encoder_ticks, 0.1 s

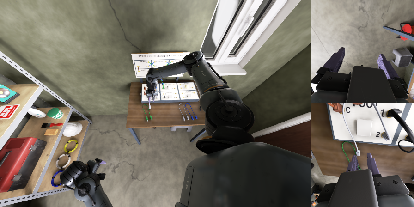R joints 69 72 -102 78 -54 4 148, 412 -550 896, 4 6 -100, -78 -63 -7, 28. L joints 18 -5 -25 90 10 -108 15, 492 63 951, 0 0 -100, 0 -100 0, 94. Torso joints 548. Base. Head -69 57. Camera 185 -65 1668, 20 -50 -84, -93 -36 0
2832,2869,882,2936,1430,2089,3729,28,2249,1994,1762,3069,2167,819,2223,94,548,0,0,2048,1266,2699

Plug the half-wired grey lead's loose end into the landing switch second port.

2821,2750,884,2741,1338,2230,3731,28,2248,1994,1763,3069,2167,820,2222,94,549,0,0,2048,1267,2699
